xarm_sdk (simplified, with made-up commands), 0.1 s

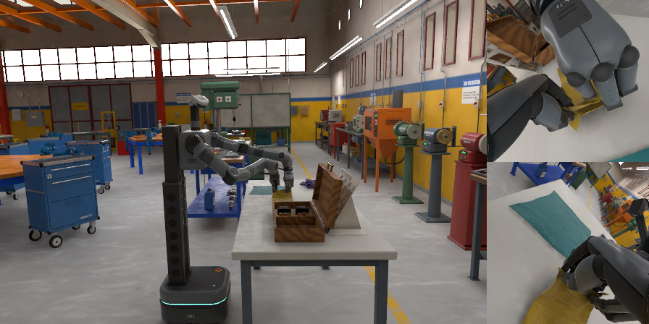R 569 91 856, 13 1 -99, 8 100 2, 0, tips 16 43 121, 24 56 123, 6 54 123, -14 43 57. L 657 92 853, 1 -1 -100, -9 100 -1, 0, tips 17 -42 122, 24 -56 124, 6 -53 123, -14 -43 56. Base. Camera 504 -2377 1429, -6 99 -15, 100 6 -3
right.set_servo_cartesian([568.7, 91.2, 856.1, 178.9, 7.2, 175.0])
right.set_gripper_position(0)
right.move_thumb(15.9, 42.7, 121.0)
right.move_index(24.3, 55.9, 123.2)
right.move_middle(5.6, 54.1, 122.6)
right.move_ring(-13.5, 42.6, 56.9)
left.set_servo_cartesian([656.9, 91.9, 853.3, -179.2, 0.2, -174.6])
left.set_gripper_position(0)
left.move_thumb(17.4, -42.1, 121.6)
left.move_index(24.3, -56.1, 124.3)
left.move_middle(5.6, -53.2, 122.7)
left.move_ring(-13.5, -42.6, 56.1)
base.move(0.0, 0.0, 0.0)

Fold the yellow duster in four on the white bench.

right.set_servo_cartesian([567.9, 88.2, 864.9, 179.0, 7.2, 175.0])
right.move_thumb(19.9, 60.8, 112.9)
right.move_index(23.4, 46.2, 119.2)
right.move_middle(5.6, 45.5, 118.5)
right.move_ring(-13.4, 42.6, 56.9)
left.set_servo_cartesian([657.6, 89.2, 862.1, -179.2, 0.3, -174.7])
left.move_thumb(20.3, -61.1, 112.6)
left.move_index(23.3, -43.4, 119.1)
left.move_middle(5.6, -45.2, 118.6)
left.move_ring(-13.5, -42.7, 56.0)
